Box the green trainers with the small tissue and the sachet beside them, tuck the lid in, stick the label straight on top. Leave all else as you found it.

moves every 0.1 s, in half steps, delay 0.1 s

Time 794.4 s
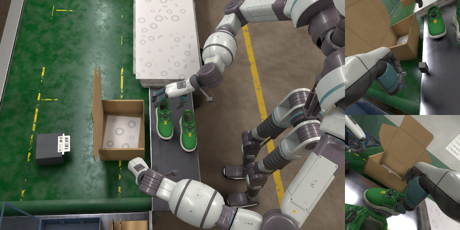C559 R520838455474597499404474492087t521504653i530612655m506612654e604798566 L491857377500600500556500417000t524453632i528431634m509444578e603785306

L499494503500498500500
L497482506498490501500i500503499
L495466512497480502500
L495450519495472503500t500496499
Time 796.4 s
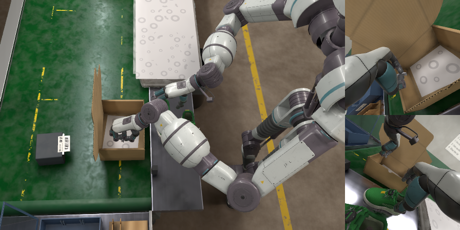C559 R521838455474597499404474492087t521504653i530612655m506612654e604798566 L472846413496598480600504498000t523453632i527432634m509444578e585801345

L495580503498496501500e510518522
L496572500498498501500e507512517
L497562499e506512515
L502558499
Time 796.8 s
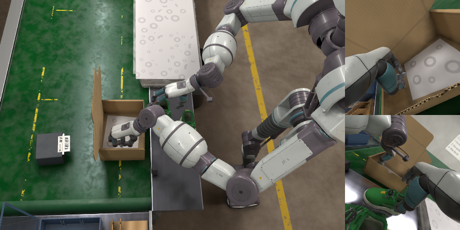C559 R520838455474597499404474492087t521504653i530612655m506612654e604798566 L470859414496598479600505502000t523453632i527432634m509444578e586804349

L501546497500500500500
L498530497
L499520498
hold
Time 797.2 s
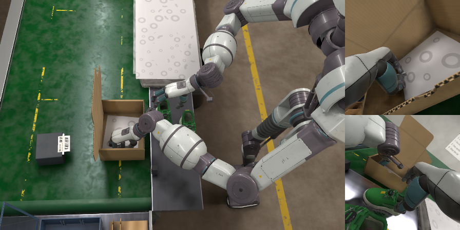C559 R520838455474597499404474492087t521504653i530612655m506612654e604798566 L470869413496598479600505502000t523453632i527432635m509444578e587806351

hold
hold
hold
hold
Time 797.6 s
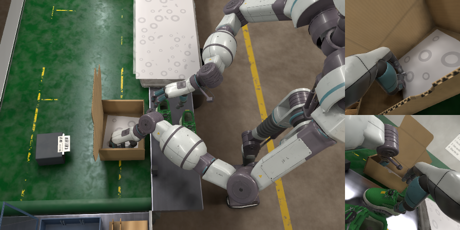C559 R520838455474597499404474492087t521504653i530612655m506612654e604798566 L470870414496598479600505502000t523453632i527432635m509444578e588806351

hold
hold
hold
hold
hold
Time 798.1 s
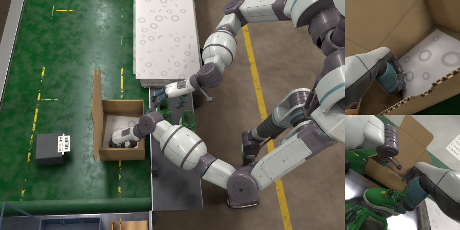C559 R520838455474597499404474492087t521504653i530612655m506612654e604798566 L470870414496598479600505502000t523453632i527432635m509444578e588807351

hold
L500498500t502498499i500502499m500501504
L500494500t501503500i499496500m500502509
L500492500t501502501i499497501m500501509
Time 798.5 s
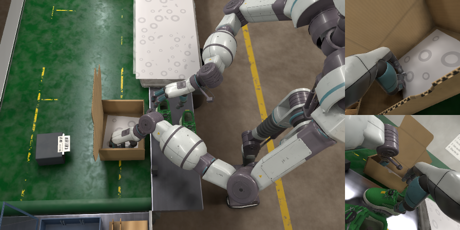C559 R520838455474597499404474492087t521504653i530612655m506612654e604798566 L470870414496598479600505502000t523453632i527432635m509444579e588807351

L500494500t501506501i499493501m500500508
L500494500t501503501i500497501m500499505
L500494500t500505500i499495500
L500492500t500501500i500499500m500500503
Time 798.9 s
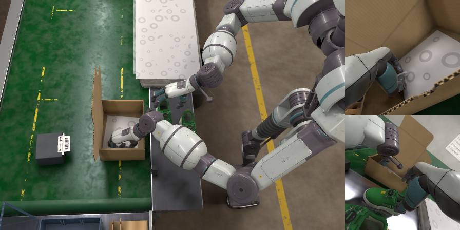C559 R520838455474597499404474492087t521504653i530612655m506612654e604798566 L470869413496598479600505502001t524457633i527426635m509446590e588806351

L500494500t500504500i500497500
L500492500t500501500i500499500
L500494500t500504500i499496500
L500492500t500501500i500499500
